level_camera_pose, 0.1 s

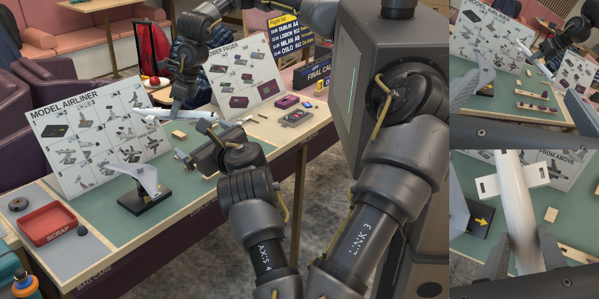R -179 564 1169, -35 93 7, 18 0 98, 35. L -66 441 778, -45 19 87, 82 -30 49, 110. Base. Camera 787, -2 52 86, 100 3 0
R455641542465593507518500598035 L483610444455519587582470549110 B500500500

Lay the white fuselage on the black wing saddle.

R452641535464593500502500600001 L484610445
